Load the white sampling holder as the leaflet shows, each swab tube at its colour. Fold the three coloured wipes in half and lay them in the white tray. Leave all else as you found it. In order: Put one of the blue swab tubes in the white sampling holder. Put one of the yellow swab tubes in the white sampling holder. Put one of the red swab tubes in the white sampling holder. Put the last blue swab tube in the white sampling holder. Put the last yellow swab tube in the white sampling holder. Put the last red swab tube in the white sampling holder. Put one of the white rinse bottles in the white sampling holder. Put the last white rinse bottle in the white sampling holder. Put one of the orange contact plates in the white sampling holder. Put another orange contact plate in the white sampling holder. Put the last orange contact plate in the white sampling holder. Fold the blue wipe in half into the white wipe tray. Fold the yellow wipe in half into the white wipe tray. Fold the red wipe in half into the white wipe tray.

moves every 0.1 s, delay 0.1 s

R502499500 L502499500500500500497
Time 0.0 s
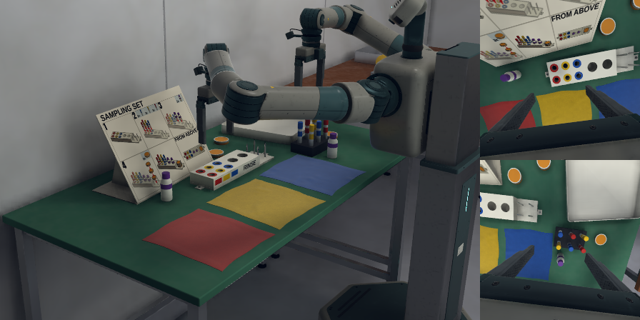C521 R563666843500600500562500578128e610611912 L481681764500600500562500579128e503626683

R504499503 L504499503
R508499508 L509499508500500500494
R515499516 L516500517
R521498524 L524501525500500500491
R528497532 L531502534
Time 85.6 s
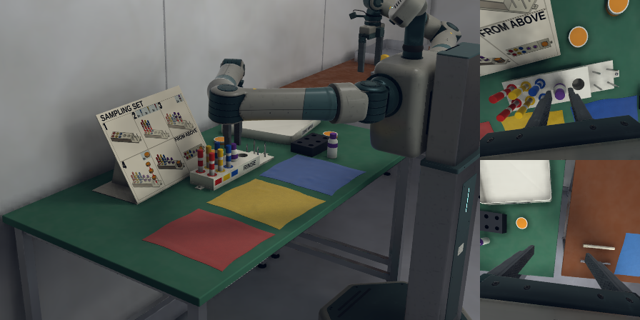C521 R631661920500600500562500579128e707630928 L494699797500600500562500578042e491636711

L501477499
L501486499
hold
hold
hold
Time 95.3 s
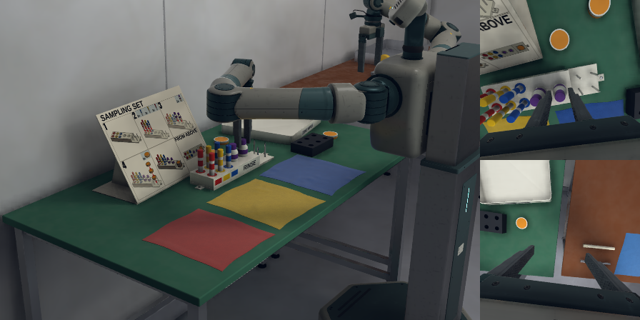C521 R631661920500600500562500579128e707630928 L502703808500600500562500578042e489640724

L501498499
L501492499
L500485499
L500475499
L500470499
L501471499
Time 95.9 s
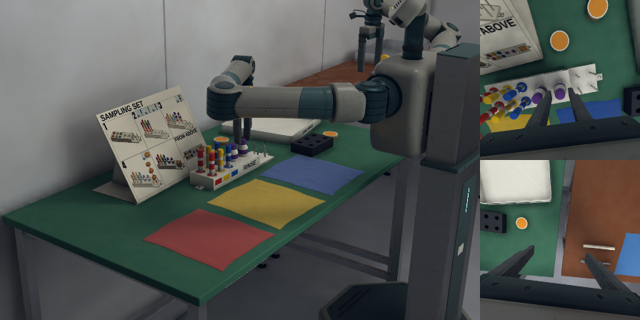C521 R631661920500600500562500579128e707630928 L502699808500600500562500578042e489638724

L501477499
L501486499
hold
hold
hold
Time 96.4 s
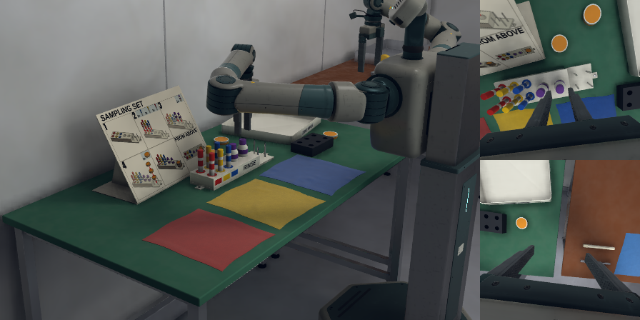C521 R631661920500600500562500579128e707630928 L503690808500600500562500578042e489634725

L499500501500497500503
L496501503500495500505
L493502507500491500500
L490503510500488500505e499498510
L487504513500485501500
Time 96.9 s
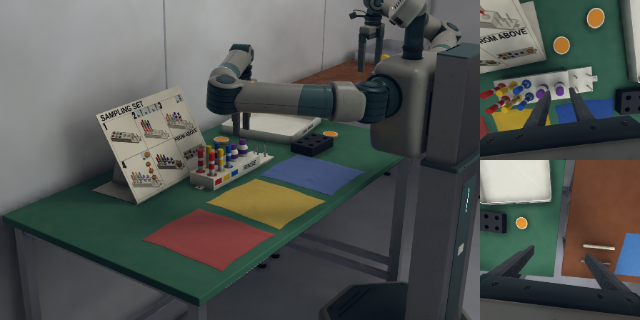C521 R631661920500600500562500579128e707630928 L501691810500600500557500582052e489634726

L484505516500482501505
L483505517500481501500
L482505518500480500505
L482505518501480500500
L482506518501479500504
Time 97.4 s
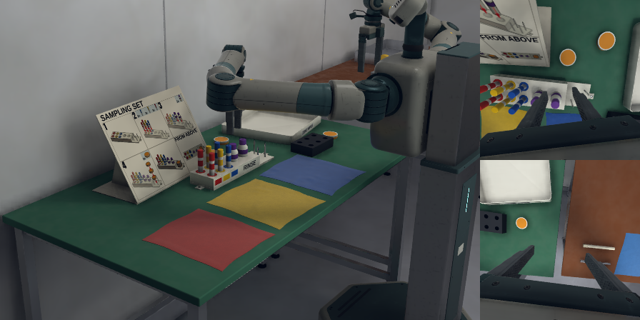C521 R631661920500600500562500579128e707630928 L494693817500600499533501594062e489634732

L482506518501479501500
L482506517500480501505
L482505518500480501500
L482505518500480500505
L482505518501480500500
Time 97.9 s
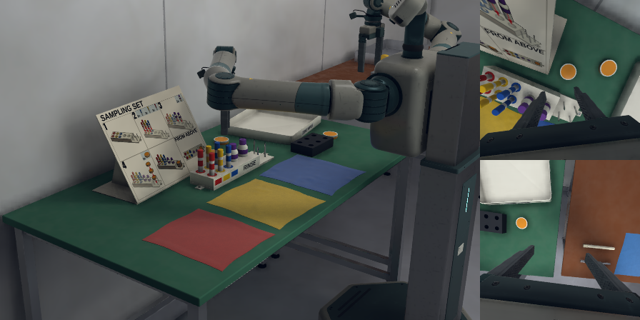C521 R631661920500600500562500579128e707630928 L486696825500600499503501600076e489635740

L483505517501480501503
L484507516500482501500
L486510514500484501500e502501517
L490517510500488500500e501507515
Re498500501 L493522506501492500500e502509508
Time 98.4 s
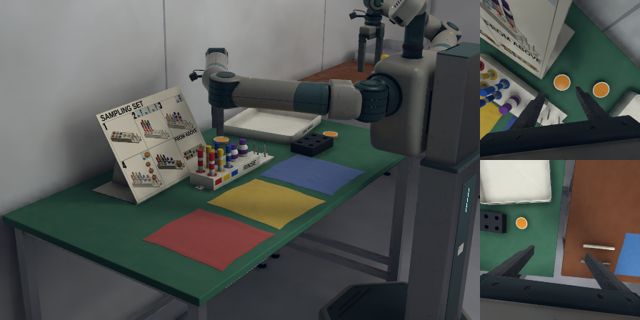C521 R631661920500600500562500579128e707630928 L480699833500600499477501597079e489637748

L497527502501495500500e500515505
L498529500
L499529500
L500529499
L501529499
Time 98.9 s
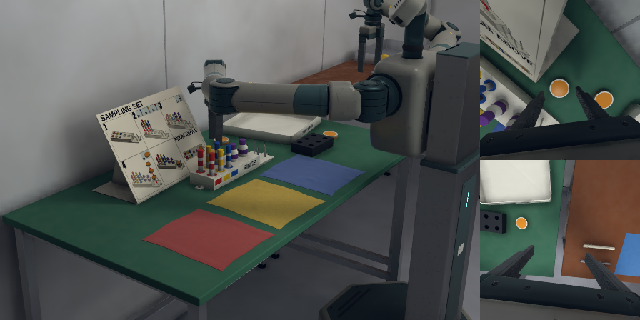C521 R631661920500600500562500579128e707630928 L478711834500600500471500596079e489642749

L501528499
L500525499
L500519499
L500511498
hold
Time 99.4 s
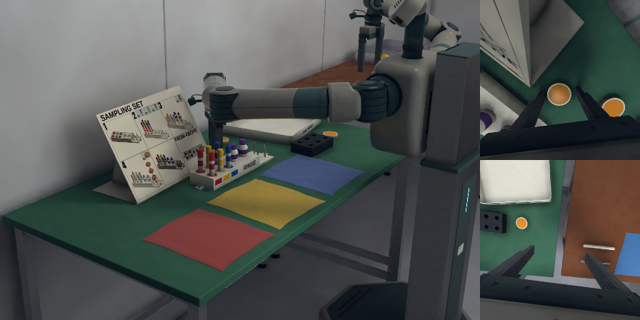C521 R631661920500600500562500579128e707630928 L478722834500600500471500596079e490648750

L501501499
hold
hold
L500499499500500500495
hold
L500499499500500500495
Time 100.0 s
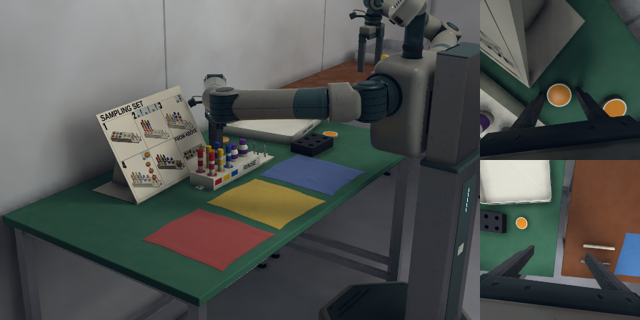C521 R631661920500600500562500579128e707630928 L478723834500600500471500596074e490649750

hold
L501499499500500500495
hold
L501499499500500500495
hold
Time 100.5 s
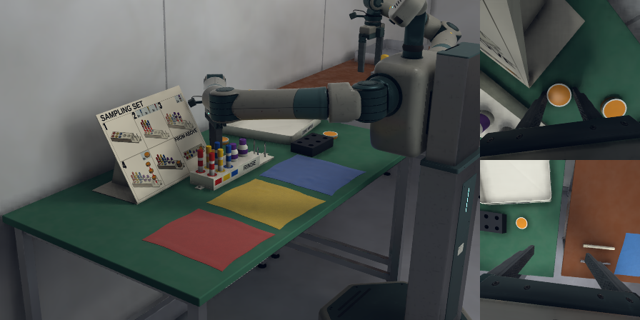C521 R631661920500600500562500579128e707630928 L478723834500600500471500596064e490649750

L500499499500500500495
hold
hold
hold
L500499498500500500495
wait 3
L501493499
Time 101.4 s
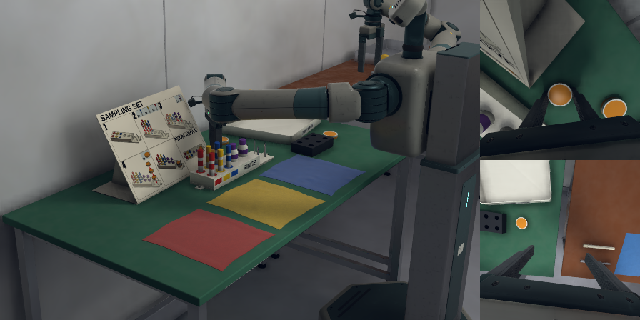C521 R631661920500600500562500579128e707630928 L478723834500600500471501596057e490649750

L501485499
L500473499e500485500
Re498499501 L500465499e498481501
L500457499e499476502
L501455499500501500500
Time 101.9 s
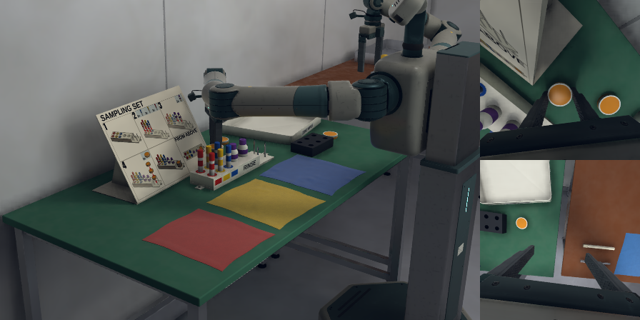C521 R631661920500600500562500579128e708629928 L478715834500600500471500596057e490645750

L504452499500503500500
L508455498500505500500
L514466495500510500500
L520478494500514500500
L525489493500518500500
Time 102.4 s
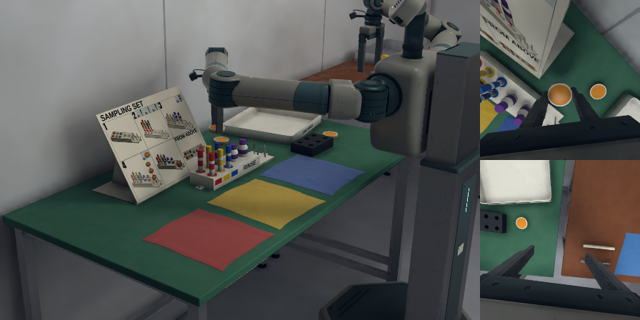C521 R631661920500600500562500579128e707630928 L480698834500600500476500597057e490636749

L527495493500519500500
L528498492500520500500
L529499492500520499500e500498497
L529499492500521499500
L529499492500521499500
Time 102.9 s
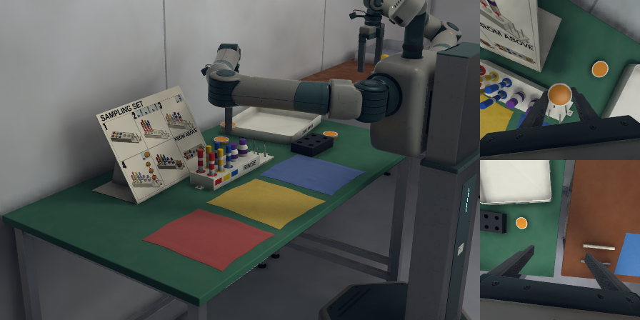C521 R631661920500600500562500579128e707630928 L491695831499600500504500600057e489635746

L529499492500521500500
L529499492500520500500
L529499492500520500500
L529499492500520499500
L528499493500519499500
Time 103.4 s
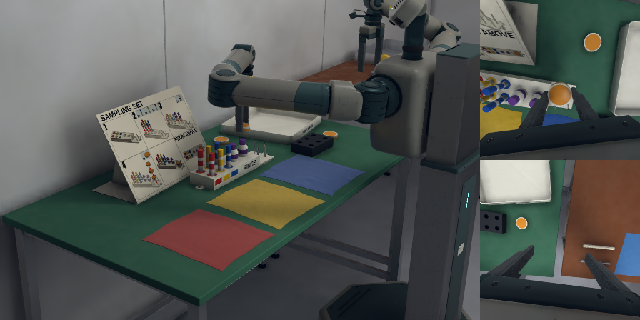C521 R631661920500600500562500579128e707630928 L504695828499600500533500594057e489634744

L525501493499518499500
L522505494499515500500
L517510495500512500500
L511517496500508500500
L506522498
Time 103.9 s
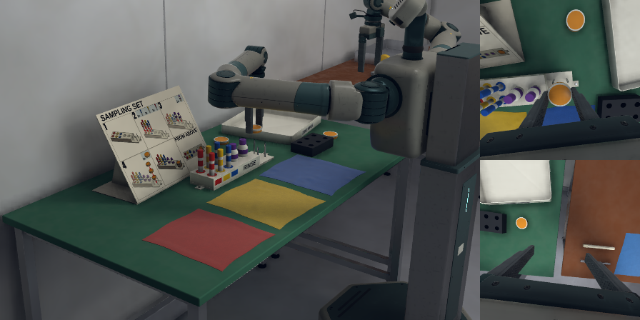C521 R631661920500600500562500579128e707630928 L514696826500600500556501583057e489636745

L502522498
L501518499
L500511499
hold
hold
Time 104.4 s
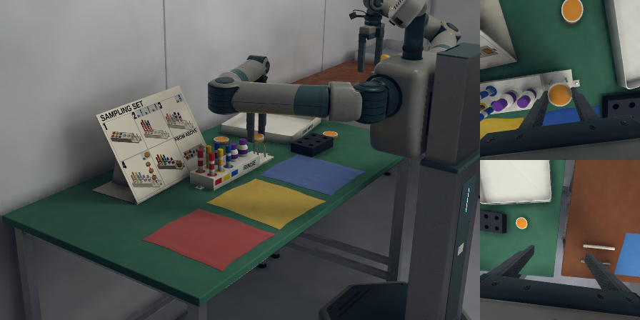C521 R631661920500600500562500579128e707630928 L515705826500600499559501581057e489640745

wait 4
L500499498
hold
hold
L500502498
L501504498
L501508497
L501509498
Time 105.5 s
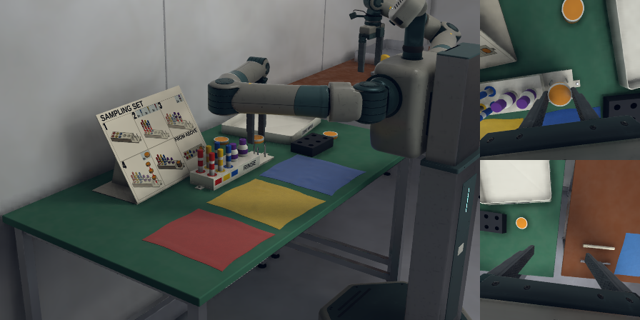C521 R631661920500600500562500579128e707630928 L515706825500600500559500581057e489641745

L501512498
L500513499
L500515499
L500515499
L500515498
